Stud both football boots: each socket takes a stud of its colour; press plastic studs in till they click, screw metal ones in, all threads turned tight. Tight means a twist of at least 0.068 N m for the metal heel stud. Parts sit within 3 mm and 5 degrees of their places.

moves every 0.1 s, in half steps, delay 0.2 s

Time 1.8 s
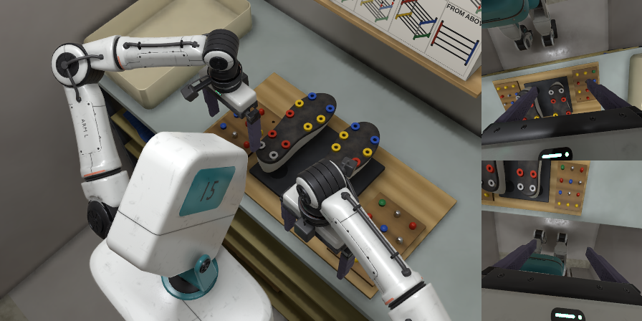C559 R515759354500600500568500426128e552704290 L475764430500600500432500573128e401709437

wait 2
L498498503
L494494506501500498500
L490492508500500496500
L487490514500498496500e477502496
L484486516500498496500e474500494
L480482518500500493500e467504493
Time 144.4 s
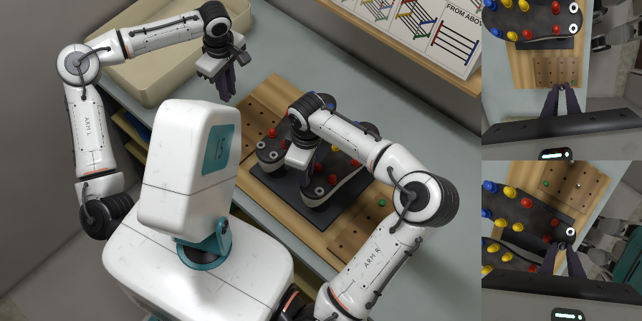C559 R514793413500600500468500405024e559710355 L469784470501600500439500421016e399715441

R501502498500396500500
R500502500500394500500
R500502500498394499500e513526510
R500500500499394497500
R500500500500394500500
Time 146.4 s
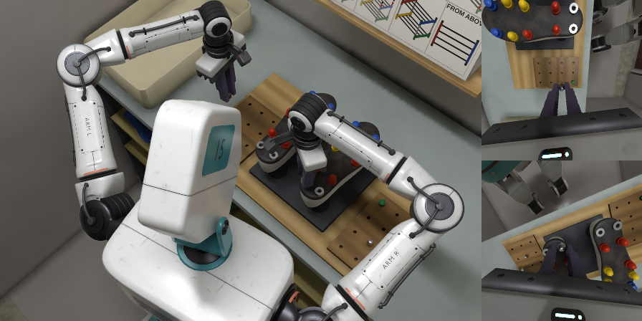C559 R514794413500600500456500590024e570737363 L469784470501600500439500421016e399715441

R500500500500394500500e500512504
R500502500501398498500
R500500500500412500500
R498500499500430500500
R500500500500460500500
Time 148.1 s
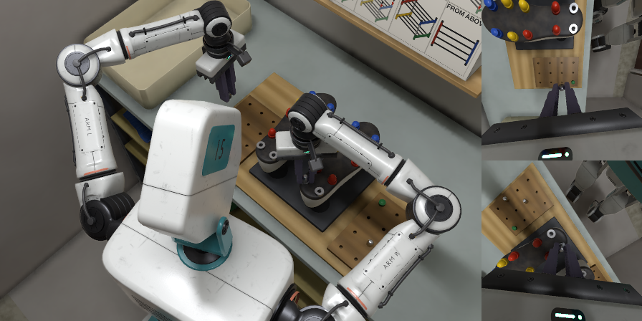C559 R514794413500600500400500500016e570742364 L469784470501600500439500421016e399715441

R500500500500580500500 L500500500
R500500500500596500500
R500500500500602500500e500480493
R500500500500604500500
R500500500500604500500
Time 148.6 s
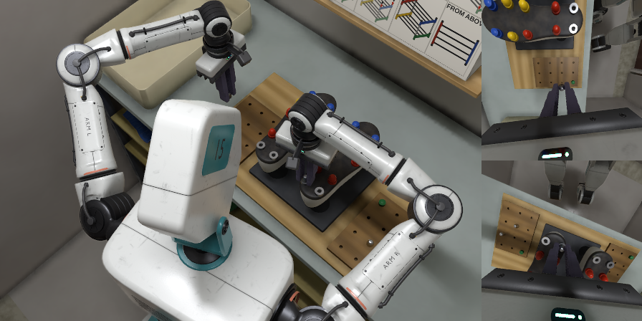C559 R514794413500600500427500568016e570738363 L469784470501600500439500421016e399715441

R500500500500604500500
R500500500500604500500e497478494
R500500500500604500500
R500500500500604500500
R500500500500604500500
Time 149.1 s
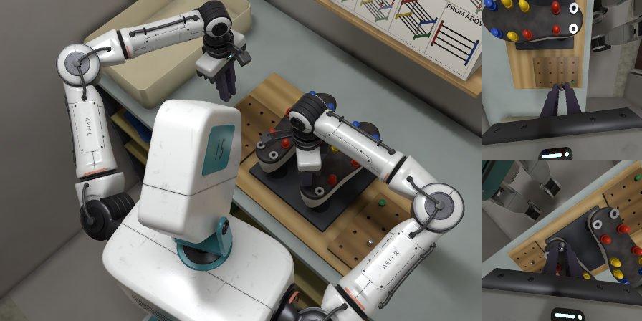C559 R514794413500600500515500599016e569733361 L469784470501600500439500421016e399715441

R502500501500606500500e494476494
R500500500500606500500
R499500502500606500500
R499500502500606500500e492476493
R500500500500606500500
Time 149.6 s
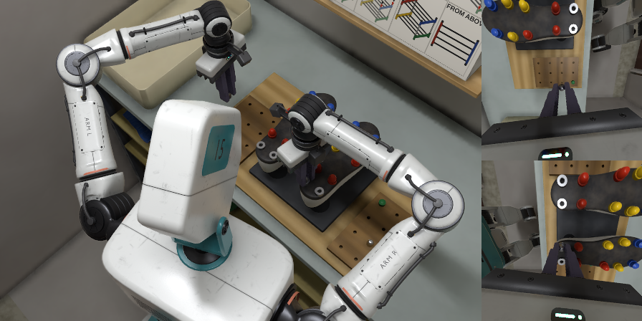C559 R514794413500600500590500544016e568728360 L469784470501600500439500421016e399715441

R501500498500606500500
R500498500500606500500e491474492
R500498500500606500500
R500496500500606500500
R500496500500606500500e486470492
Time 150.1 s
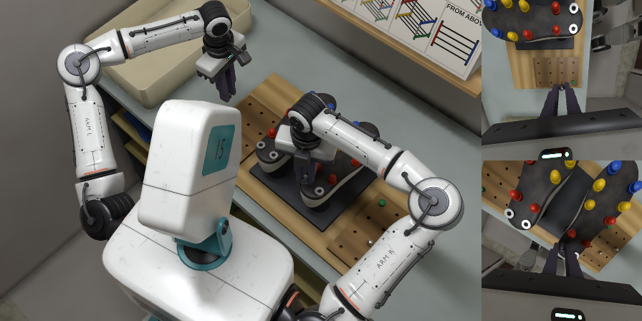C559 R514794413500600500586500450016e566721358 L469784470501600500439500421016e399715441

R499496502500606500500
R500496500500604500500
R500496500500606500500e481468489
R500496500500604500500
R499496502500588500500
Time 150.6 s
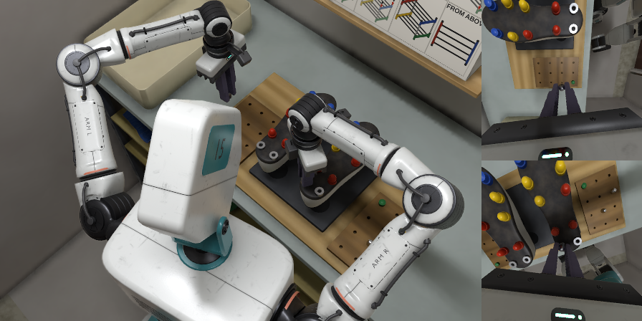C559 R514794413500600500507500400016e562714356 L469784470501600500439500421016e399715441

R499496502500570500500
R500498500500542500500
hold
R500498500
hold
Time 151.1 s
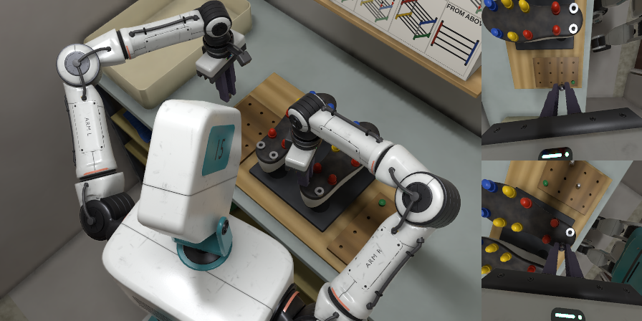C559 R514794413500600500456500410016e559710355 L469784470501600500439500421016e399715441

R500498500500500500510
R500498500500500500509
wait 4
R500500500
R500492500500494500500 L502500497
R500484500500486500500 L505500491
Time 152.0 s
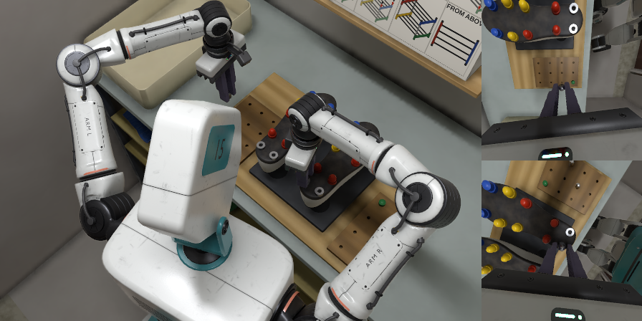C559 R514793413500600500456500410025e559710354 L469784470501600500439500421016e399715441

R504472498500478500500 L509500484
R510464494500474500500e504492486 L514500480
R528464488500472500500 L518498473
R548472477500472500500 L522498466
R568486468500470500500 L526500460
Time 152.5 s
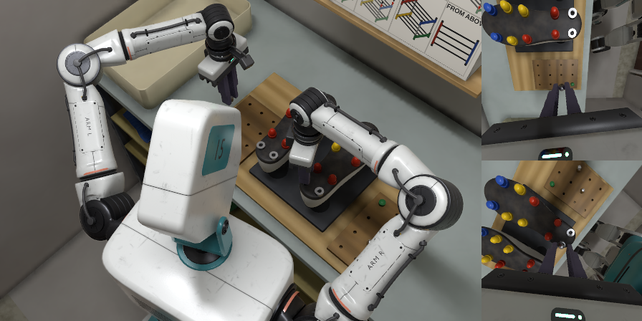C559 R516787412500600500473500404025e561709351 L471784467500600500439500421016e400714441

R579496463499470497500 L528500456e518484492
R583500461498472499500 L527500453
R586500460500472500500 L528500452
R589500459500472500500e540526435 L530500453
R586500460498472499500 L530500453
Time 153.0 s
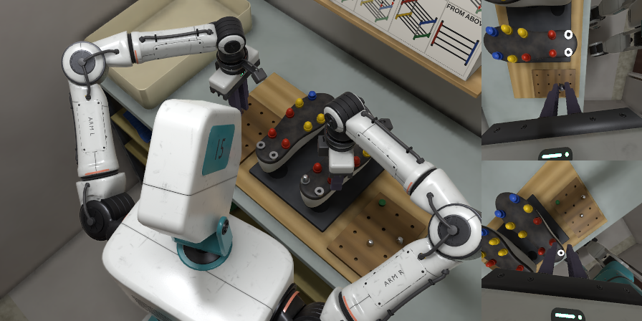C559 R536784403499600500500500400025e575716336 L478784455500600500439501421016e405711439

R583500461499470497500 L529500454
R579500463499470497500 L527504458
R570500467498472499500 L524508463
R561500471498472499500 L518514469
R551500476498472499500e509514468 L512518479e515496495
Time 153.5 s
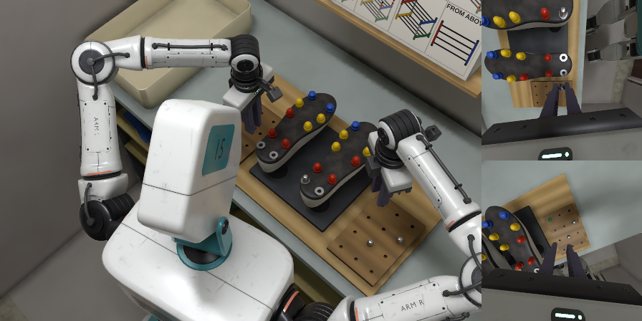C559 R558784392500600500527501404025e583724320 L486784443500600500439501421016e412709437

R541500482501472498500 L506520490
R529500487501476498500 L504516498
R519500491498482499500 L500514500
R515500495498490499500 L500510500
R508500498
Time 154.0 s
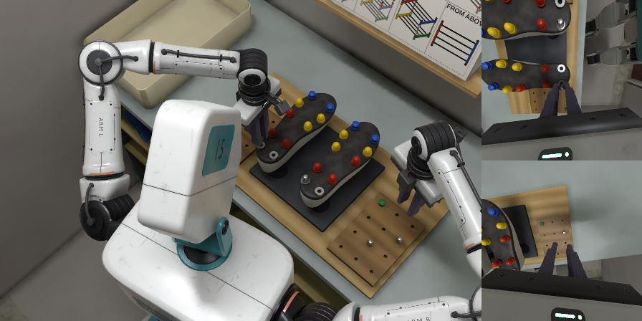C559 R570784387500600500550500413025e585728314 L488789439501600500439500421016e414709437

hold
hold
hold
R500500500500476500500 L500500500500476500500
R500500500500450500500 L500500500500452500500
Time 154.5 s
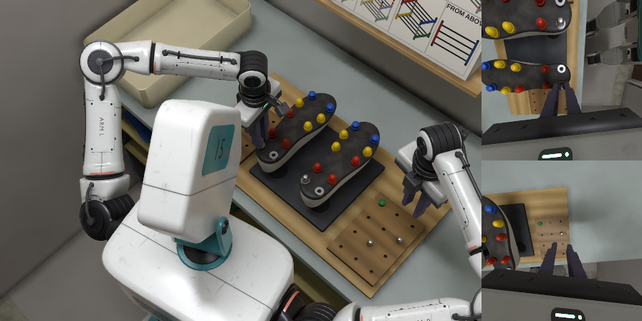C559 R571784386500600500552500415025e585728314 L488790439501600500439500421016e414709437

R500500500500430500500 L500500500500442500500
R500500500500416500500e502504501 L500500500500446500500e507482483
R500500500500410500500 L500504500500468500500
R500500500500408500500 L500508500
R500500500500408500500 L500512500
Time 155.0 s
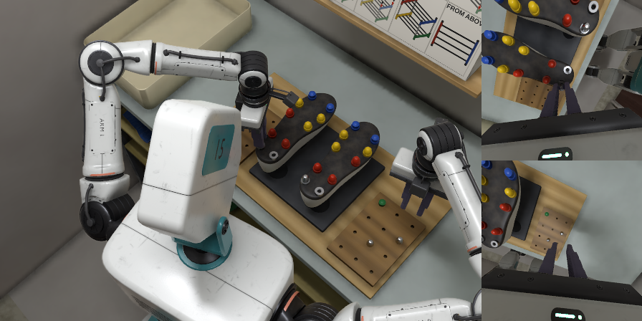C559 R571784386500600500594500465025e586730314 L488790439500600500477500403016e415705434

R500500500500408500500e502506501 L500512500500500500500
R501500498500410500500 L500510500
R500500500500412500500 L500508500
R500500500500422500500 L500506500
R500502500500440500500e500500500 L500506500500504500500
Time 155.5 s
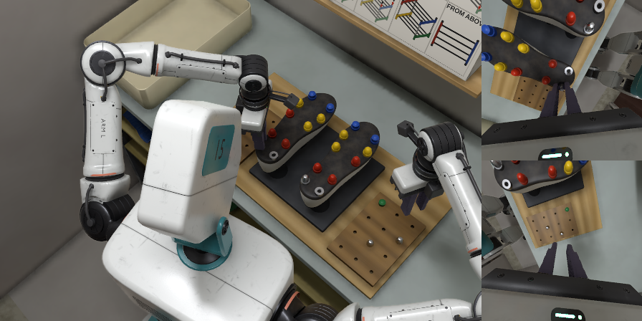C559 R571784386500600500588500547025e587733315 L488793439501600500478500403016e415706435

R500508500500466500500 L500506500500528500500
R499516502 L500506500500558500500
R499530502 L500506500500584500500e496522519
R500542500 L500506500500602500500
R502556501 L500506500500610500500
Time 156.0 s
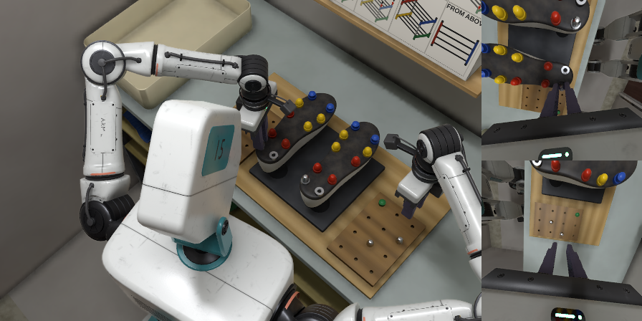C559 R571788386500600500571500570025e587734314 L488793439501600500443500418016e415709437

R502570501 L500506500500612500500e495530520
R500580500 L500506500500612500500
R500582500 L500506500500612500500
R500578500 L500506500500612500500e497526517
R500570500 L500506500500612500500
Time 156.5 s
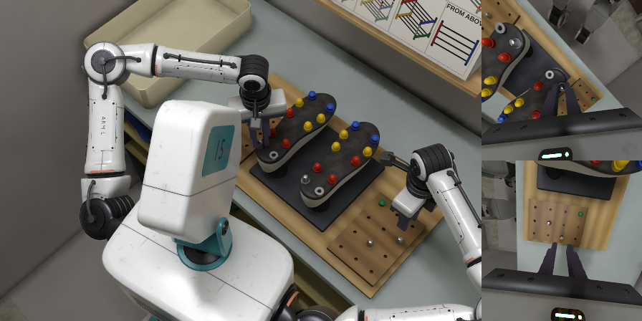C559 R571807386500600500571500570025e589741313 L488793439500600500400500506016e414717443

R502558501 L500506500500612500500
R502546501 L500506500500612500500e500524512
R500532500e501504498 L500506500500612500500
R500522500 L500506500500612500500
R499514502 L500504500500612500500
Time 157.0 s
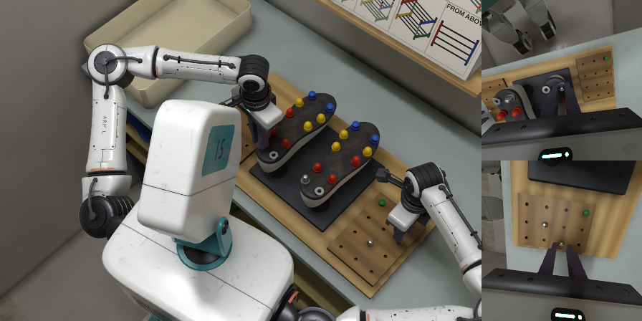C559 R571821386500600500571500570025e590746314 L488793439500600500454500589016e413723446

R500510500 L500504500499612502500e504522509
L500504500499612502500
L500504500500612500500e500518507
L500502500498610499500
L500502500500610500500
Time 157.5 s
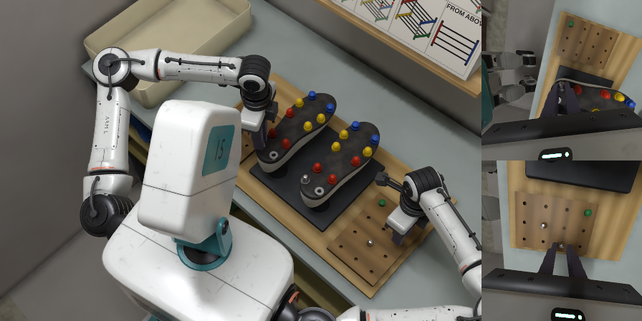C559 R571823386500600500571500570025e590746314 L488793439500600500553500585016e414729449

L500500500500612500500e503518506
L500500500499612502500
L500498500500610500500
L500498500500610500500e502514504
L500496500499610502500
